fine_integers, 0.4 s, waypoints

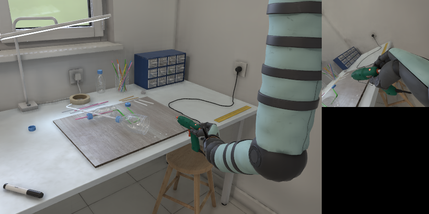R 448 -15 88, 84 44 -32, 49 -86 10, 19, tips 14 29 124, 22 65 125, 5 62 125, -12 59 121, -30 59 109. Base. Camera -413 290 578, 90 -16 -40, -16 -99 4
44830,-1485,8841,-22889,-6955,-16775,1905,1426,2928,12403,2207,6495,12517,500,6171,12539,-1182,5883,12137,-3048,5856,10927,0,0,0

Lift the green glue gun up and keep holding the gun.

44483,-1762,17877,-24310,-7523,-15111,456,2026,6828,10503,2012,4060,11447,500,4877,11944,-1097,5316,11914,-3069,5893,10930,4,-9,1
